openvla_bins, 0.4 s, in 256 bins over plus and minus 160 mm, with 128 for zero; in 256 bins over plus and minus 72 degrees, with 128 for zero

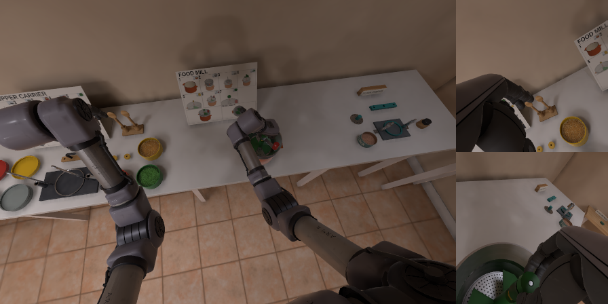R 170 -85 845, -1 38 92, 93 -35 15, 24, tips 15 27 124, 22 66 125, 5 65 125, -12 43 56, -28 40 51. L -374 -62 538, 0 40 92, 35 86 -38, 96, tips 15 12 123, 26 -105 124, 5 -106 125, -16 -106 122, -40 -102 103. Base. Camera 930, 0 -40 -92

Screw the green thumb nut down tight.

129 125 120 128 128 128 69 127 112 133 129 137 130 128 135 130 128 128 128 128 128 128 128 128 128 128 128 128 255 128 128 128 128 128 128 128 128 128 128 128 128 128 128 128 128 128 128
